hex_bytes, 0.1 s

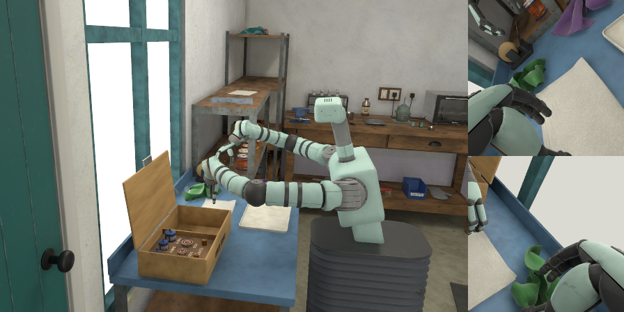R -27 596 1862, 5 97 -25, -98 0 -18, 44, tips 12 11 105, 18 67 105, 3 67 106. L -68 683 1651, 1 100 0, 11 0 -99, 48, tips 13 -9 105, 18 -70 105, 3 -70 105. Base. Camera 758, 1 28 96, 100 -3 0

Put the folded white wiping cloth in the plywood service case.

80080080080080080073E80080080080080080080080080081B7BD8817FE7F68AF6277FF80D800800800800800800800800800800
